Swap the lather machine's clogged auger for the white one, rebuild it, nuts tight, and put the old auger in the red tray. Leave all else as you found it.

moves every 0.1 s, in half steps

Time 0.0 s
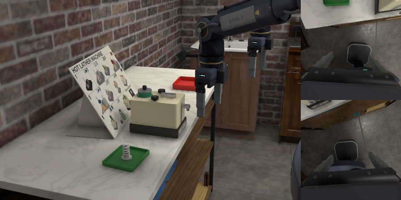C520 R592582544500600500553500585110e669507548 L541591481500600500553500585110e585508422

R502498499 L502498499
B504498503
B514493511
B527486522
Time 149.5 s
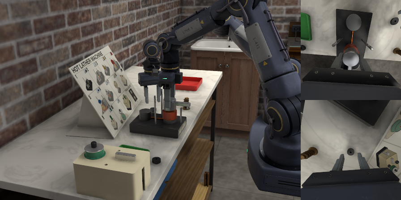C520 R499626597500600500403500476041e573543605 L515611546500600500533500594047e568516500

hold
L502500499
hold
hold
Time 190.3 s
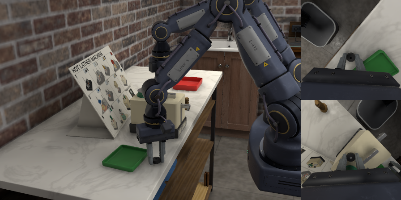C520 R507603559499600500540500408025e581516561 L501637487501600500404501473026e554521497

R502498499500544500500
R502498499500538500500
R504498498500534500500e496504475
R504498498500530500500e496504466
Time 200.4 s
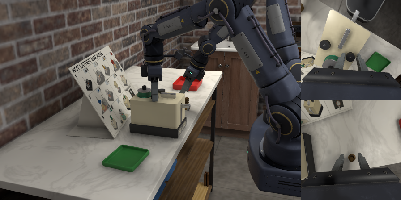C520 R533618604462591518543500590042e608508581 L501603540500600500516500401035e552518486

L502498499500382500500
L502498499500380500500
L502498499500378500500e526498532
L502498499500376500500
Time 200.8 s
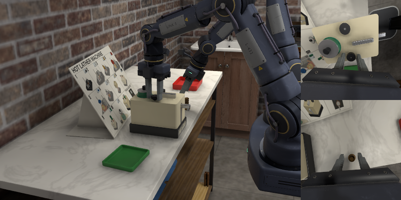C520 R533618604462591518543500590042e608508581 L501602540500600500587500451035e556517492

L504498498501380502500
L501500497500380500500
L501498497500380500500e522506534
L501498497500380500500
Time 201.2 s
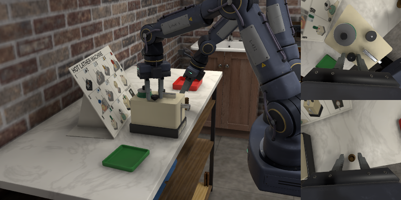C520 R533618604462591518543500590042e608508581 L501602540500600499593500537035e561517498

L504498498500378500500
L501498497500378500500e523510535
L502500499501378502500
L502500499501380502500
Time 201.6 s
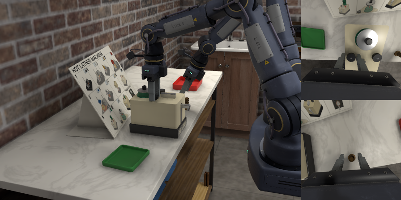C520 R533618604462591518543500590042e608508581 L501602540500600500528501596035e567519505

L501498497500380500500e520516537
L501498497502382499500
L502498499500382500500
L504498498500380500500e520522537
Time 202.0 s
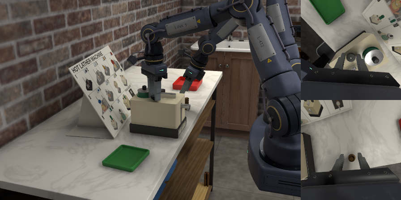C520 R533618604462591518543500590042e608508581 L501602540501600499444501583035e571522512

L501500497501378502500
L501500497501378502500
L501498497500380500500
L502498499502380499500e514530535
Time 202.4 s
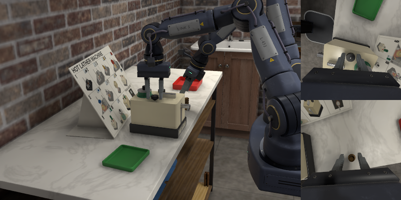C520 R533618604462591518543500590042e608508581 L501602540501600500400501507035e575527519

L502500499500378500500
L503500496500378500500
L501498497501380502500
L501498497501380502500e509534529
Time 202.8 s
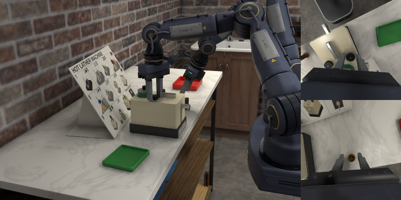C520 R533618604462591518543500590042e608508581 L501602540500600500432500426035e578533526

L501498497500390500486
L501500497500428500500
L501498497500474500500
L503498496500496500500
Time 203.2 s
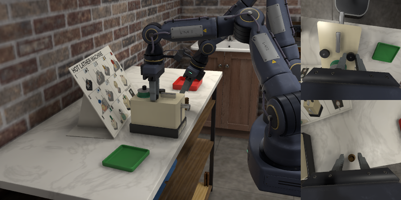C520 R533618604462591518543500590042e608508581 L501602541500600500469500405026e579537530

L503498496
hold
L503498496500500500493
L503498496500500500504
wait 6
L503498496500550500500
L503498496500600500500e491478482
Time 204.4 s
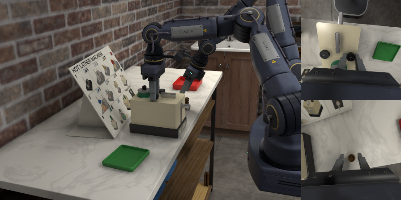C520 R533618604462591518543500590042e608508581 L501602541500600500457500410026e578536529

L503498496500620500500
L502498495500622500500
L502498495500622500500
L502498495500624500500e484474470
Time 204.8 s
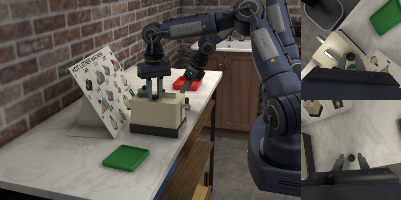C520 R533618604462591518543500590042e608508581 L501602541500600500403500476026e576530523

L500498496500622500500
L500498496498622501500
L500498496498620501500
L500498496500622500500e479480468
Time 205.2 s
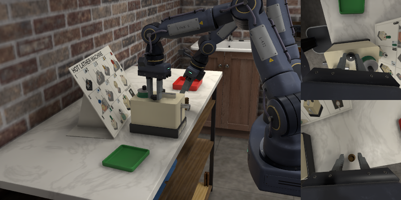C520 R533618604462591518543500590042e608508581 L501602541500600500421500562026e573524516

L500498496500620500500
L500498496500622500500
L500498496500622500500
L498498496500622500500e477488469
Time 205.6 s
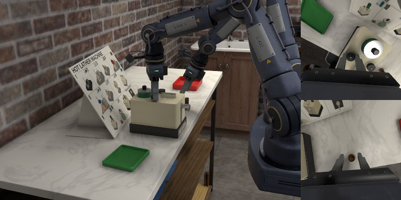C520 R533618604462591518543500590042e608508581 L501602540500600500499500600026e569520508

L498498496498622501500
L498498496498622501500
L498498496500618500500
L499498498500618500500
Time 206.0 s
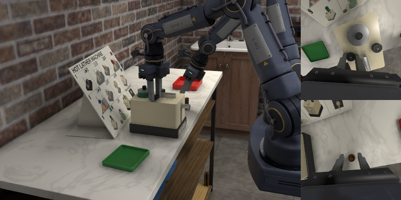C520 R533618604462591518543500590042e608508581 L501602540500600500578500562026e564518501

L499498498500620500500e479496473
L499498498501620502500
L499498498501622502500
L499500498500618500500
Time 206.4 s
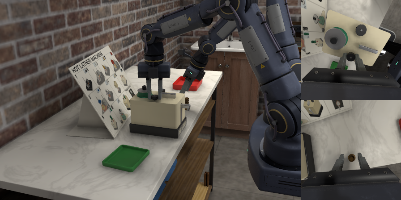C520 R533618604462591518543500590042e608508581 L501602540500600500598500478026e559517494

L499500498500620500500
L501500497501622502500e479502477
L501498497500620500500
L501498497500622500500
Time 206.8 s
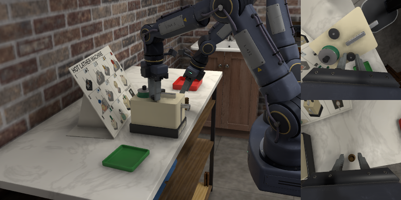C520 R533618604462591518543500590042e608508581 L501602540500600500544500410026e554517488

L501498497500620500500
L501498497500612500510
L501498497500572500509
L501498497500526500500
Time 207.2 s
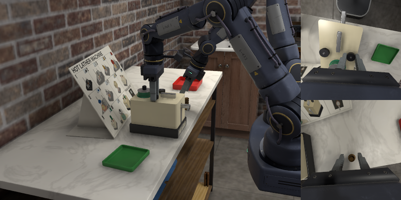C520 R533618604462591518543500590042e608508581 L501602540500600500471500404026e549518484

hold
hold
hold
L502500499500492500500
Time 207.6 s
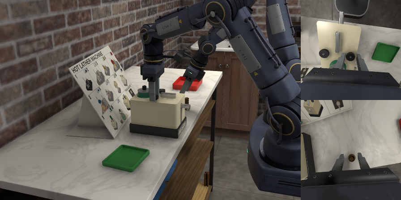C520 R533618604462591518543500590042e608508581 L501602540500600500470500405035e549518484

L502500499500450500500e513496516
L504500498501406502500
L504498498501384502500
L502498499500378500500
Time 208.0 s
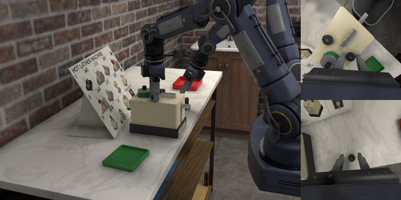C520 R533618604462591518543500590042e608508581 L501602540499600500537500407035e553517487

L502498499502376499500e523500531
L502500499500382500500
L501498497500382500500
L501498497500378500500
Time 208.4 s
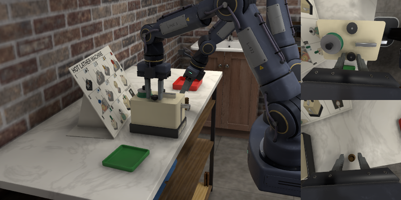C520 R533618604462591518543500590042e608508581 L501602540500600500596500471035e558517493

L504498498500378500500e524502533
L504500498500380500500
L502498499500382500500
L501500497500380500500e521508536
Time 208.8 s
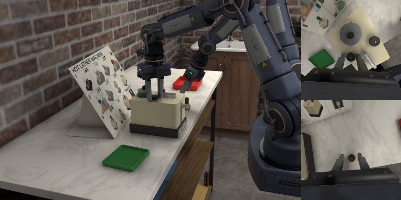C520 R533618604462591518543500590042e608508581 L501602540500600499582500557035e563517499

L501498497500380500500
L502498499500380500500
L501498497501380502500e521516536
L501500497501378502500
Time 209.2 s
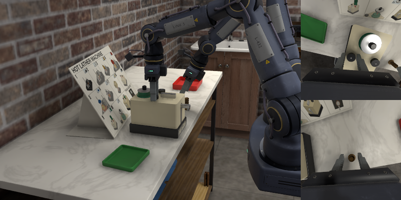C520 R533618604462591518543500590042e608508581 L501602540500600499507501600035e568520507

L504500498500380500500
L501498497500378500500
L502498499500380500500e518522538
L502500499501378502500
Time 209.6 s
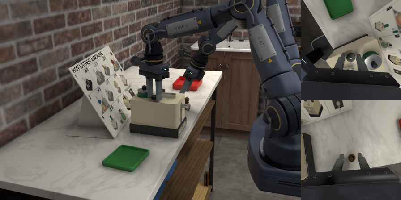C520 R533618604462591518543500590042e608508581 L501602540500600499427501568035e572524514

L502500499501378502500
L501498497502378499500e514528535
L501498497502380499500
L501500497500380500500
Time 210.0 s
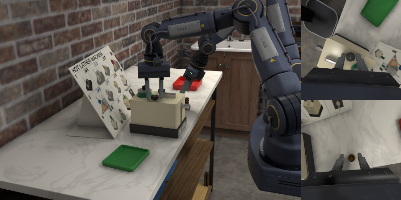C520 R533618604462591518543500590042e608508581 L501602540501600500401501484035e576529522

L503500496500380500500
L503498496500380500500e511532530
L501498497500380500500
L502500499500388500486
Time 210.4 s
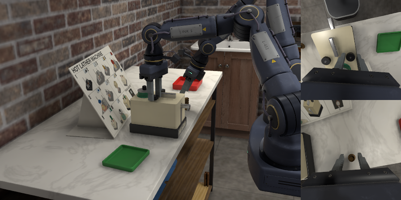C520 R533618604462591518543500590042e608508581 L501602540501600500450501414035e578535528

L502500499501430502500
L501500497500472500500
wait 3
L501498497500500500493
L501498497500500500504
hold
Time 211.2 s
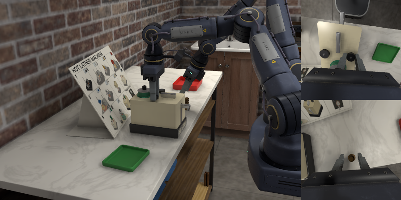C520 R533618604462591518543500590042e608508581 L501602540501600500470501405026e578537530

hold
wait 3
R499516498 L501500497501550502500e497492495
R500536500 L501500497501600502500
R500550500 L501500497500620500500
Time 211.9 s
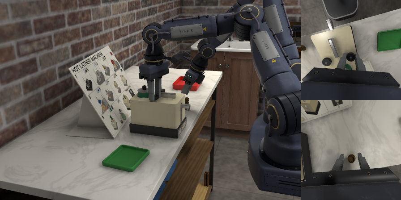C520 R533623604462591518543500590042e604509581 L501602540500600501430500429026e578535528

R501550497 L500500496500618500500
R501542497 L500500496500620500500e488476473
R502528499500500500460 L500500496500622500500
R502514499501500502460 L501500497500620500500
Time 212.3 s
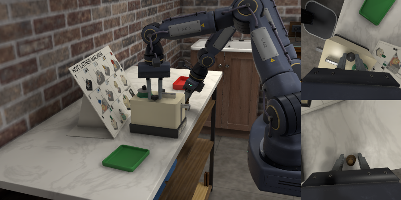C520 R532632604462591518543500590042e595512580 L501602540500600500401500510026e576529521

R503502496501500502460 L501500497500620500500
L500500496500622500500e482478471
R501498497 L500500496500622500500
R501500497500500500471 L500500496500622500500
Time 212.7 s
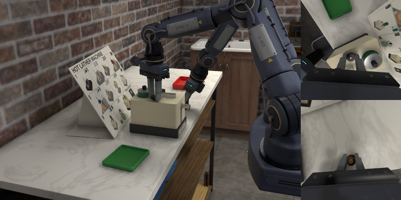C520 R533632604462590518543500590023e595512580 L501602540500600500447500585026e572523514

L500500496500622500500
R501500497 L500500496500618500500e479486468
L500500496500620500500
L500500496500620500500
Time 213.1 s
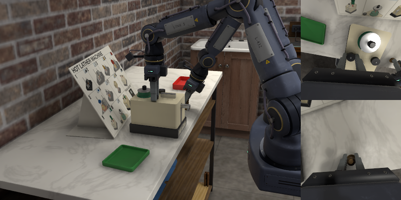C520 R533632604462591518543500590023e595512580 L501602540500600500532500595026e568519506

L500500496500620500500
L500500496500622500500e478494471
L501500497498618501500
L501500497498620501500
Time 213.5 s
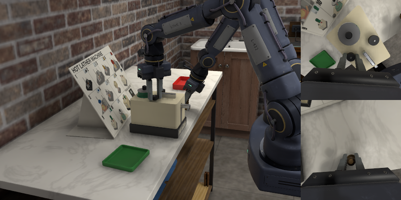C520 R533632604462591518543500590023e595512580 L501603540500600500594500533026e563518499

L501500497500620500500
L501500497500620500500
L501500497500620500500e478500475
L501500497500620500500
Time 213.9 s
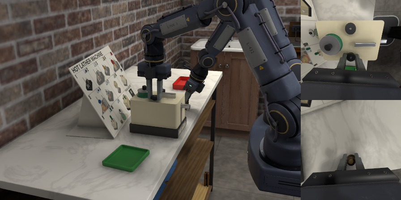C520 R533632604462590518543500590023e595512580 L501603540500600500585500447026e558517493

L501500497500620500500
L501500497500620500500
L501500497500620500500
L501500497500620500500e479506482
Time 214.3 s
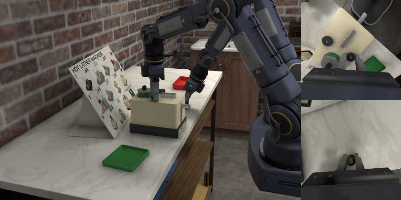C520 R533632604462591518543500590023e595512580 L501603540500600500512500401026e552518486

L501500497500610500510
L501500497500572500509
L501498497500524500500
hold
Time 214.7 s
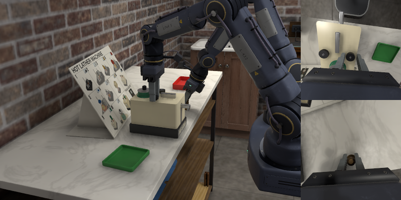C520 R533632604462591518543500590023e595512580 L501603540500600500469500405036e550518484

L502498499500492500500
L502500499500450500500
L502500499500406500500
L502498499500384500500
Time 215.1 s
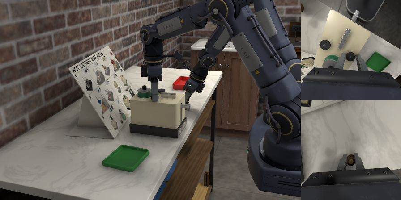C520 R533632604462591518543500590023e595512580 L501603540500600500515500401035e551518486

L502498499501380502500e525494530
L502500499501378502500
L502500499500380500500
L502498499500378500500
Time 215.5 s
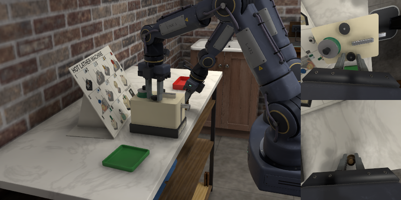C520 R533632604462591518543500590023e595512580 L501603540500600500587500450035e556517491

L502498499500378500500e524502533
L504498498500378500500
L501498497500380500500
L501498497500380500500e522508534
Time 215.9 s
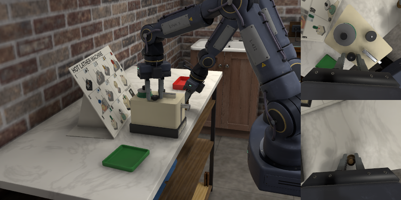C520 R533632604462591518543500590023e595512580 L501603540500600499593500537035e561517498

L502500499500378500500
L502498499501378502500
L501498497501382502500e523512535
L504500498502378499500
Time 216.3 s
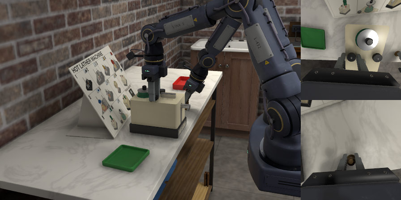C520 R533632604462591518543500590023e595512580 L501603540500600499529501596035e567519505

L502500499502380499500
L501500497500380500500
L501498497500380500500e521520541
L502498499500380500500
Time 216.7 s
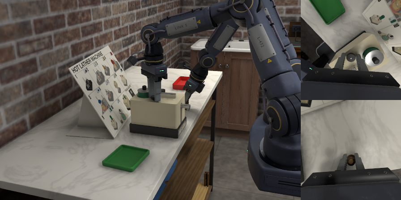C520 R533632604462591518543500590023e595512580 L501602540501600500443501582035e571523513

L502500499500380500500
L502500499500378500500
L501498497501378502500e517528536
L502498499501382502500
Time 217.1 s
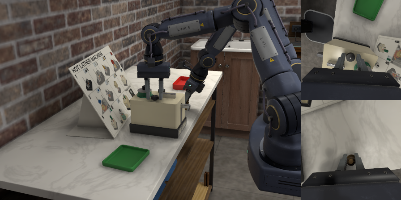C520 R533632604462591518543500590023e595512580 L501602540500600500400500507035e575528520

L503500496500380500500
L503500496500378500500
L502500499500376500500e510534531
L502500499500378500500
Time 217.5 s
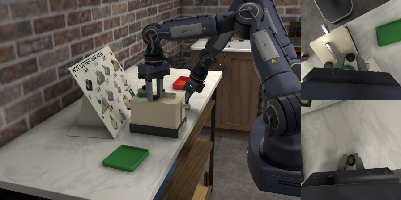C520 R533632604462591518543500590023e595512580 L501603540500600500433500426035e578534526

L501498497500386500465
L501498497501432502500
L501498497501474502500
L502500499500496500500
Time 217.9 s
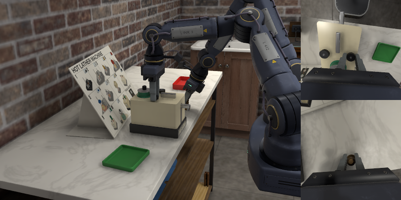C520 R533632604462591518543500590023e595512580 L501603540500600501470500405026e579537530

hold
hold
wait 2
L501500497500546500500e495494496
L501500497500594500500
